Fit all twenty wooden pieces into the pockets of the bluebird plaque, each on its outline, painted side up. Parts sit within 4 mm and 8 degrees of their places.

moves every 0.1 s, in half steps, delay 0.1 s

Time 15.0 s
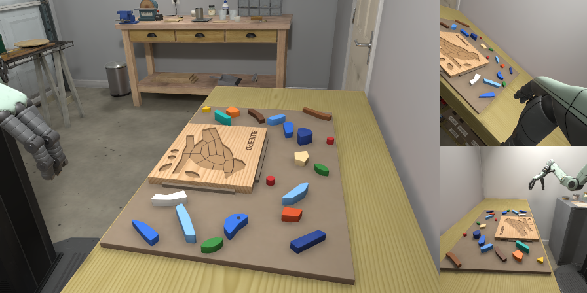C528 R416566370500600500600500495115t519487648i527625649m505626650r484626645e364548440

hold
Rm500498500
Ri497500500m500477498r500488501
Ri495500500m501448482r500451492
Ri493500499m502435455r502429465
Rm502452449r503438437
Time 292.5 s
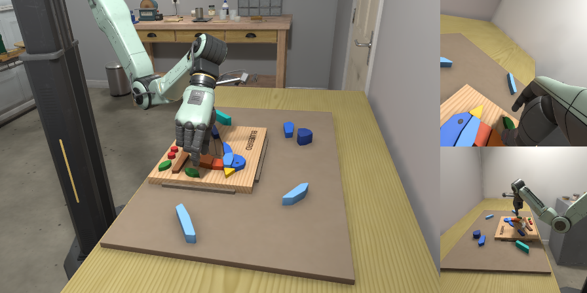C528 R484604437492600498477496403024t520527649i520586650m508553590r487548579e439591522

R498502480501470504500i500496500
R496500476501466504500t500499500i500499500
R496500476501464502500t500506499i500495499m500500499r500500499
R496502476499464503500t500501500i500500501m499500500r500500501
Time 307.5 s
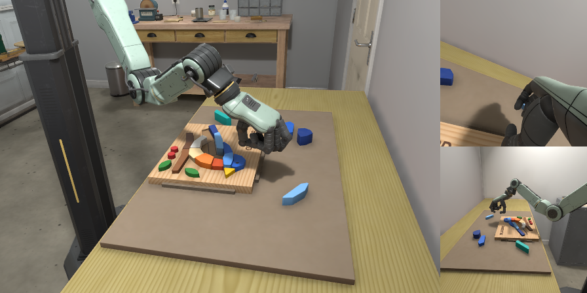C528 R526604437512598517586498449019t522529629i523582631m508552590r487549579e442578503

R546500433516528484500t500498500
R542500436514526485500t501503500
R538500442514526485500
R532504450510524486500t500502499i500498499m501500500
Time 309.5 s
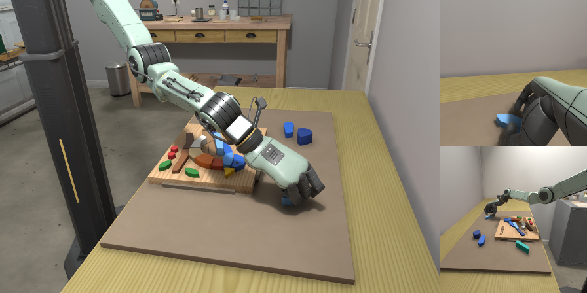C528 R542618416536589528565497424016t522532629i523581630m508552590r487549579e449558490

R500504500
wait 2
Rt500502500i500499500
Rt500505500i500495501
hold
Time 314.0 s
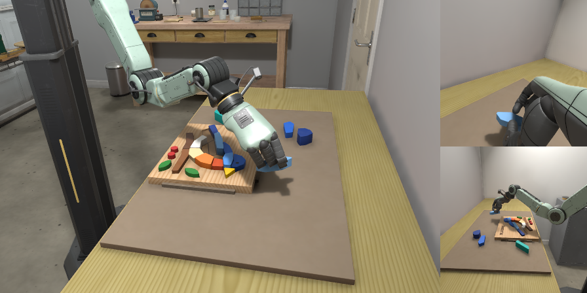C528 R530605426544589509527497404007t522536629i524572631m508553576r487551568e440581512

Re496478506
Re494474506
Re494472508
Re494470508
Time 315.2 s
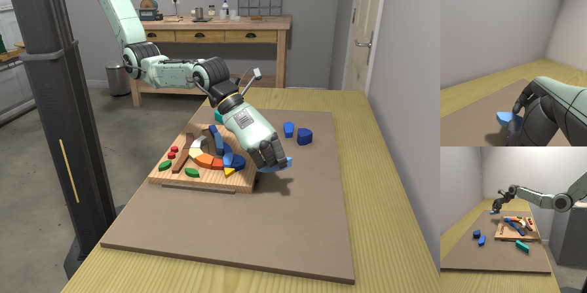C528 R530605426544589509527497404007t522536629i524572631m508553576r487551568e438560515

Re499462503
Re500462500
Re500462500
Re502462499
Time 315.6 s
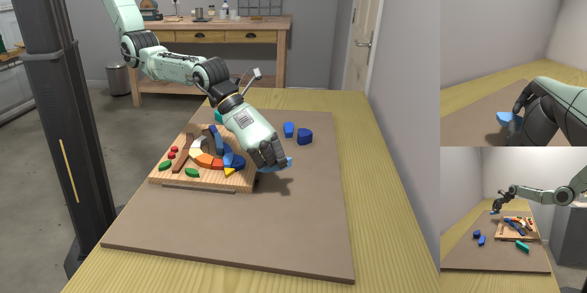C528 R530605426544589510527497404007t522536629i524572631m508553576r487551568e438551515

Re501460497
Re503458497
R500498500e503460497
Re503470497
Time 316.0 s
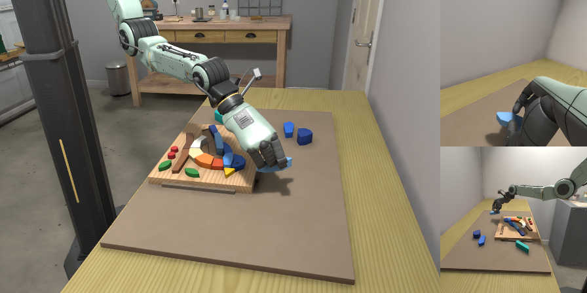C528 R530605426544589510527497404007t522536629i524572631m508553576r487551568e439542514

Re501480497
R500498500e500486500
Re500490500
hold
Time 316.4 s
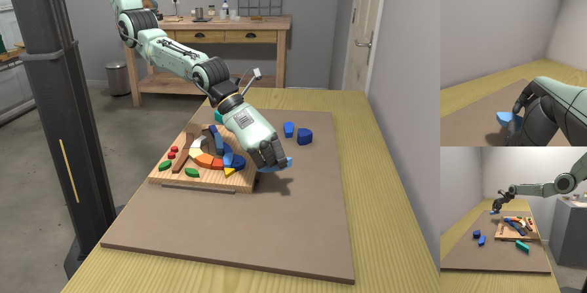C528 R530605426544589509527497404007t522536629i524572631m508553576r487551568e439538513

hold
R499498503500502500500
R496498506500506500500
R490498509500510500500
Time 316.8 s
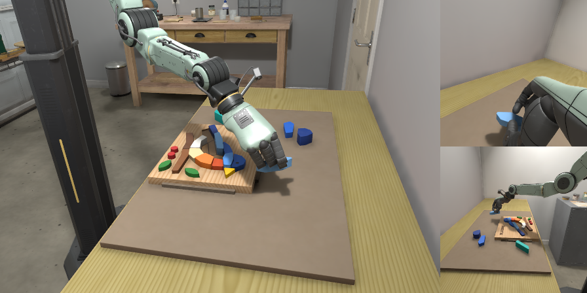C528 R530605427544589509525497403007t522536629i524572631m508553576r487551568e439539515

R484498516500516500500
R478500524500524500500
R474500529500530500500
R471500533500534500500
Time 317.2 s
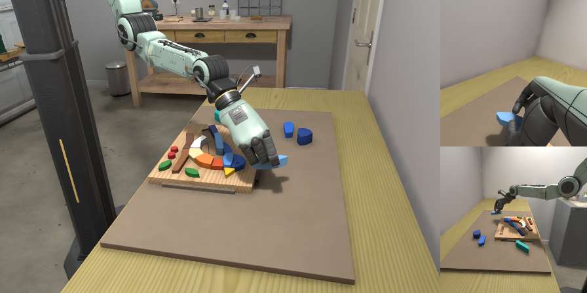C528 R526605430545589502511497401007t522536629i524572631m508553576r487551568e435545523

R469500533500536500500
R469500533500536500500
R468498531500536500500t500507497i501494498m500501500r500501499
R469500533500538500500
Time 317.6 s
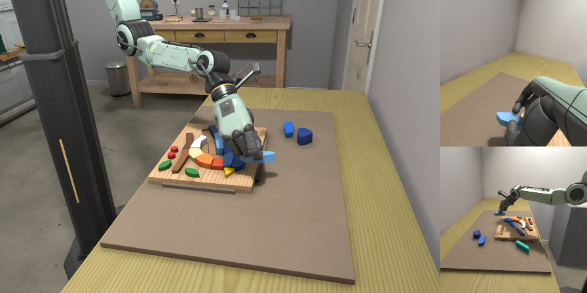C528 R519605437545589490483497401007t522536629i524572631m508553576r487551568e431550533

R469502535501538502500
R471500533501536502500
R469500533502536499500
R469500533502536499500
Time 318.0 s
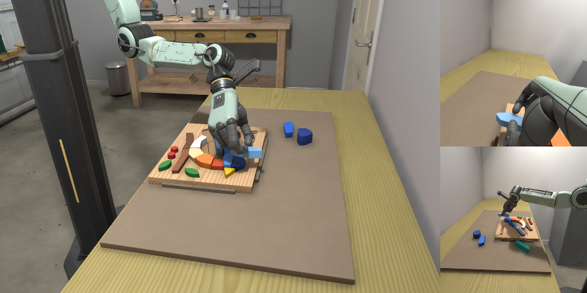C528 R511604444540589478456497410007t522536629i524572631m508554576r487552567e430552538

R471502533501536502500
R471502533501538502500
R471502533503538501500
R471502533503536501500
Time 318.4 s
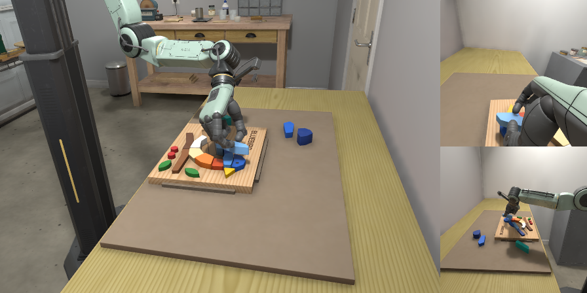C528 R504604450533589467433498426007t522537629i524572631m508554576r487552567e431552541

R471502533501536502500
R471500533501536502500
R471500533503536501500
R471502533503538501500
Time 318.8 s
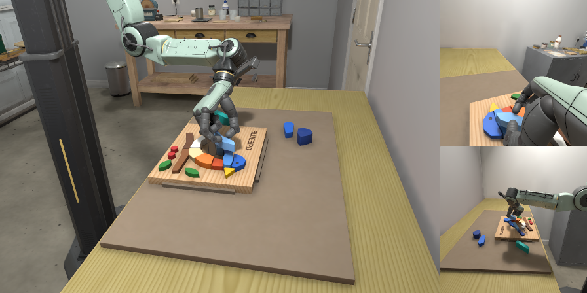C528 R497604457523589459415498447007t522537629i524572631m508554576r487552567e434551542

R470502531503538501500
R472500530503536501500
R474502529503534501500
R475502527503532501500
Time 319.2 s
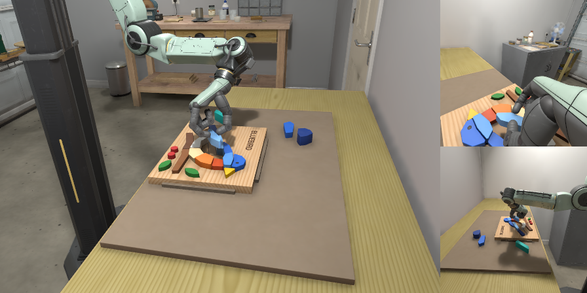C528 R490604464511589455404498473007t522537629i524572631m508554576r487552567e437550542

R480502523502526499500
R485504518502520499500
R489508512501516502500
R492510507501510502500
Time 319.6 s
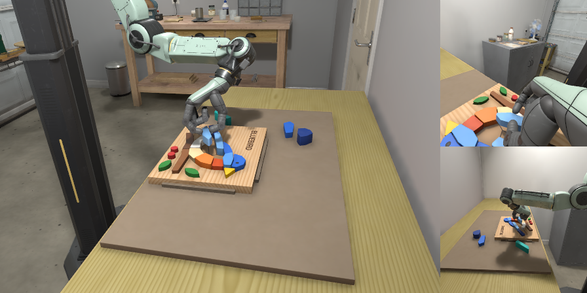C528 R485605468503589454400499491007t522537629i524572631m508554576r487552567e439549541

R495510504
R498510501502502499500
hold
hold
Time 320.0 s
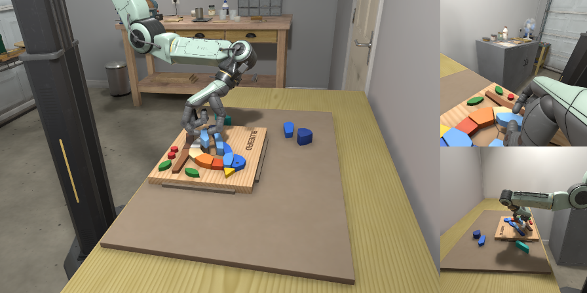C528 R484607469501589454400498495007t522537629i524572631m508554576r487552567e439549541

hold
R500500500500502500500
R500504500498508501500
R500506500498510501500
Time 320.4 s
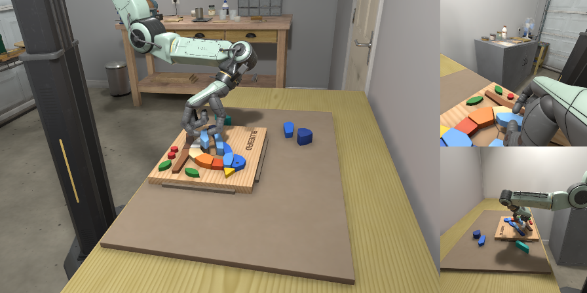C528 R484608469499589454400498497007t522537629i524572631m508554576r487552567e440548540

R502508499
R500510500
R498510501
R500510500
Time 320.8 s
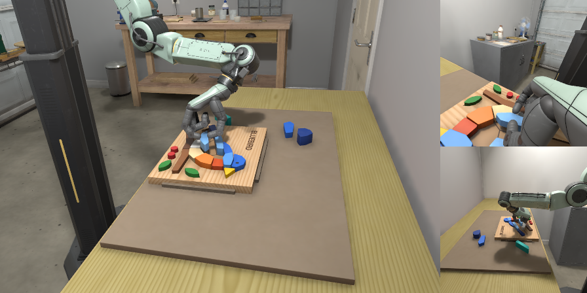C528 R484610469498589454400498500007t522537629i524572631m508554576r487552567e441548539

R500510500
R500510500
R500510500
R500510500
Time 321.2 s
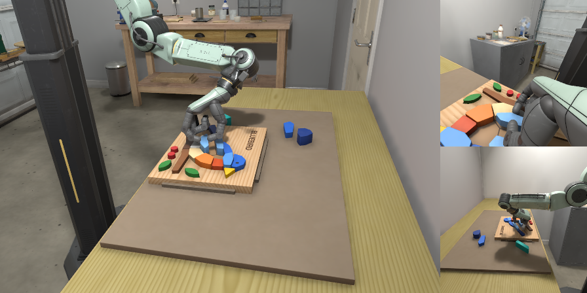C528 R484612469498589454400498500007t522537629i524572631m508554576r487552567e442547539

R500510500
R500508500
R498504501
hold
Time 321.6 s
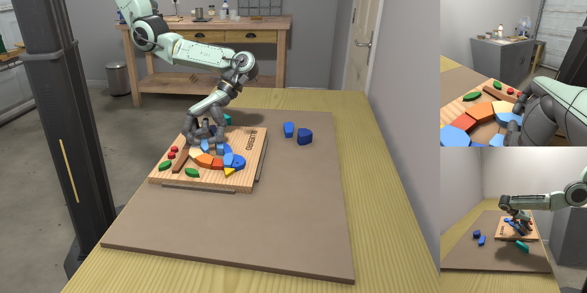C528 R484614469498589454400498500007t522537629i524572631m508554576r487552567e442547539

R498500501
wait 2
Rt501505498i501495498
R500502500t500502499i500498499
Rt500499500i500501500
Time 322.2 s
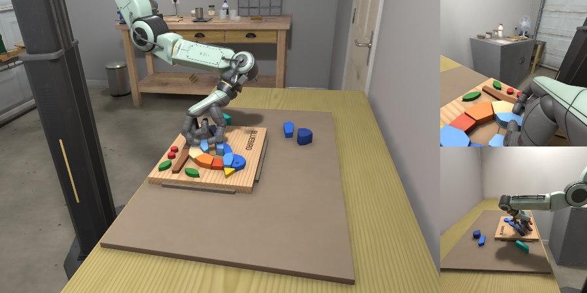C528 R484614469498589454400498500007t522536629i524572632m508554576r487552567e442547539

hold
Rt500498500i500502500
Rt500497500i499505500m500499504r500499503
Rt500495500i499507500r500498504
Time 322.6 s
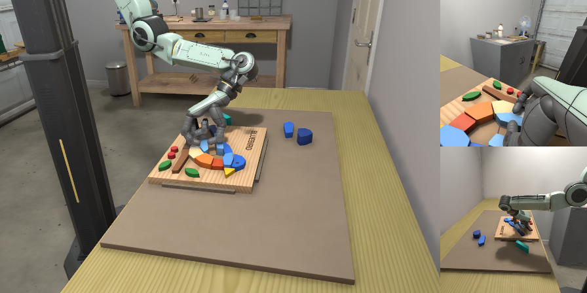C528 R484614469498589454400498500009t522535629i524573631m508554576r487552567e442547539

R498498501t500495500i499506499m500499508r500497507
R500494500t501495500m500500507r500498507
R500482500t500498500m500500507r500499507
R500468500t500501500m500500505r500500505
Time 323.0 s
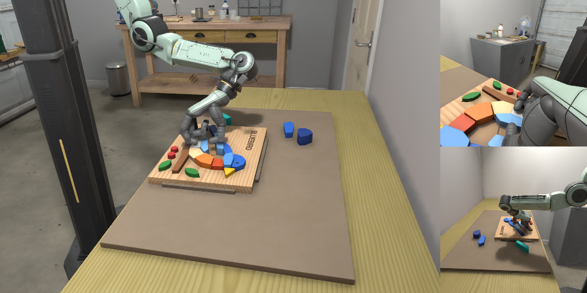C528 R484613469498589454400498500018t522529629i523580631m508553585r487549575e441548539

R498466501t500503500
R498470501t500503500m500500502r500500502
R500480500
hold
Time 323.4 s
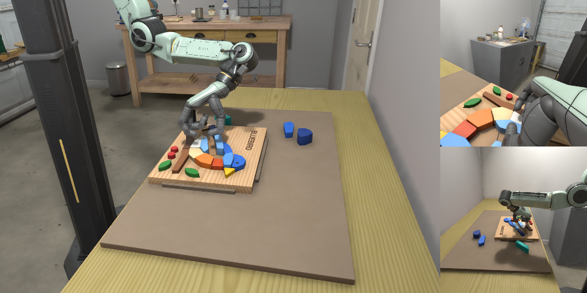C528 R484606469498589454400498500015t522532629i523580631m508553589r487549579e440548540

hold
hold
hold
Rt500499502i499502503
Rt501491511i498512513
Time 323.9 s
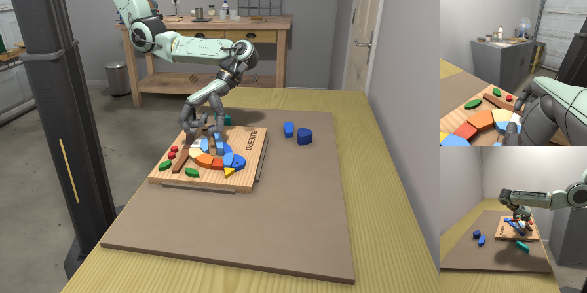C528 R484606469498589454400498500015t522532629i523581631m508553589r487549580e440548540

Rt501477519i496528519
Rt501466518i498538514
Rt498466508i499531504
Rt497477500
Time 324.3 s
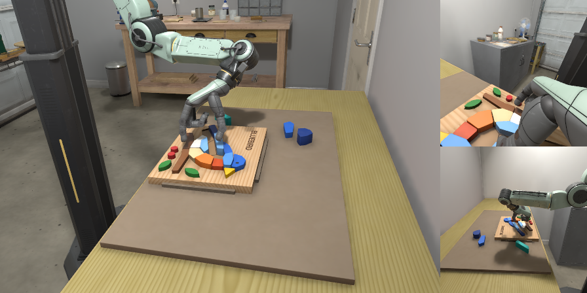C528 R484606469498589454400498500068t523499650i519620650m508553589r487549580e440548540

hold
Rt498495499
hold
R501498502502498499500t499508501i500498500
R505494503502494499500t500512501i500494500
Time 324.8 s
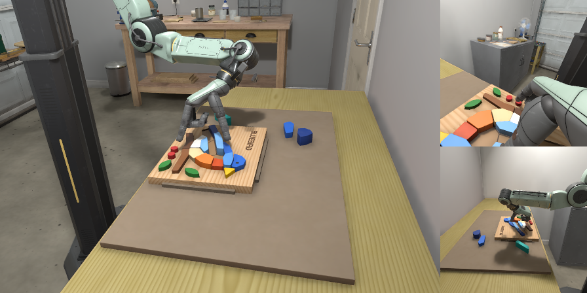C528 R484606469498589454400498499080t520487648i519621650m508553589r487549580e440548540

R509490501503488501500t500514501i500492500
R513488502504480501500t500511500i500493499
R520490504508474499500t500511500i500493499
R523496505509470501500t500511500i500491500
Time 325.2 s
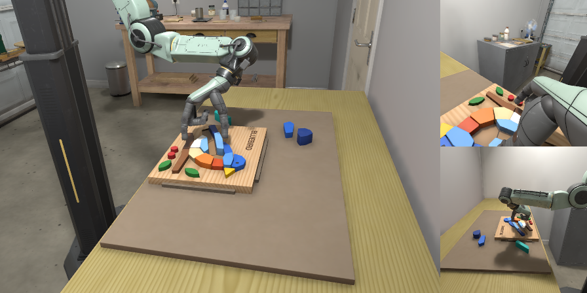C528 R486604470504590457401498488059t520503649i519611650m508553589r487549580e438550542

R525500505509466503500t500512500i500490500
R527500504509464503500t500510500i500489500
R528498503509464503500t500499500i500498500
R529498505509464503500t501507499i501490499m500499498r500500498
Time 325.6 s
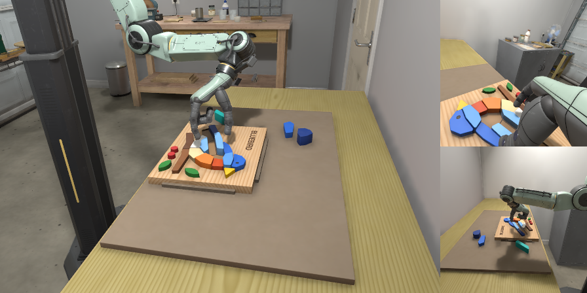C528 R493604471511593466408498462040t520517649i520598650m508553589r487549580e436551544

R529498505508464504500t500499500i500498500m500500501r500499500
R527500504508464506500i500499500m500500501r500500501
R527500504508464506500t500509499i501491499m500500499r500500499
R528500503506466506500t500501500i500499500m500500501r500501500
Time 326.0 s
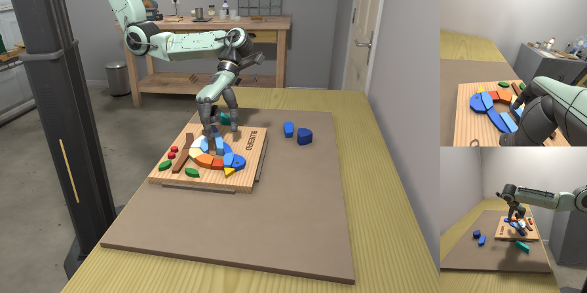C528 R499604472515596477422497438039t520516649i520596650m508553590r487548580e434552545

R529500505506466506500t500504500i500496500m499500500
R529498505506464506500t500496501i499504501m500500501r500500501
R529498505506464506500
R529500505507464508500t500498500
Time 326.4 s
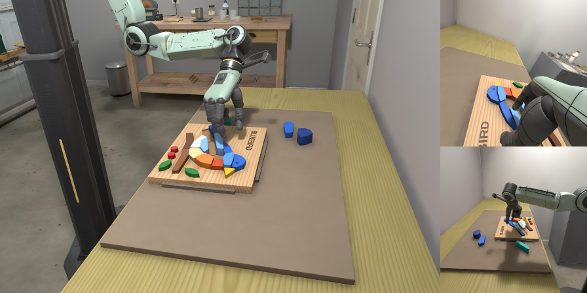C528 R506604474515598486442497419034t520520649i520592650m508553589r487549579e434552546

R529500505505464509500i500501500
R531500505502466508500
R531500505502466508500
R530500507503464510500
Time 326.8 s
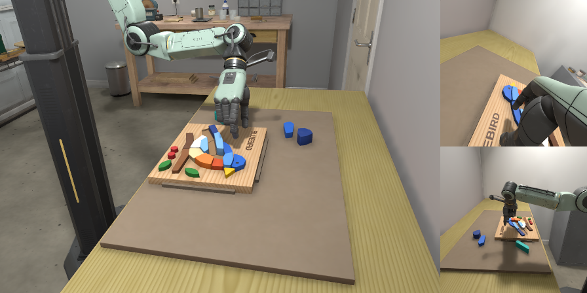C528 R512604475511599493466497406035t520518649i520594650m508553589r487549580e435552545

R530498507503464510500
R531498505502464508500
R531500505501466508500
R530500507499466511500
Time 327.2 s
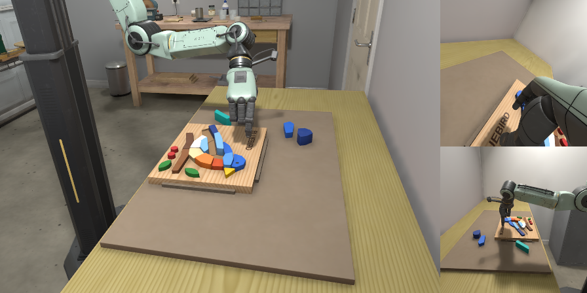C528 R519604477504600497494497400036t520518649i520594650m508553589r487549580e436551545

R530498507499464511500
R530500507499464509500
R530500507499466509500
R530500507499466509500
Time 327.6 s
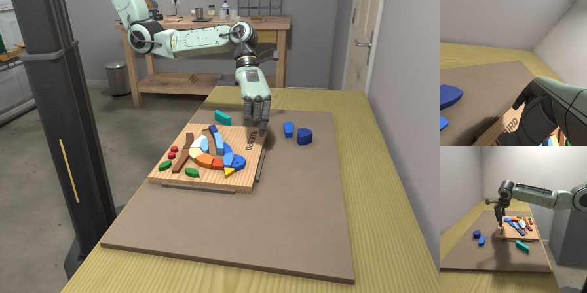C528 R525604479496600496521497402036t520518649i520594650m508553589r487549580e438550544

R530498507496464508500
R530500507496464508500
R530500509496464508500
R530500509494466508500
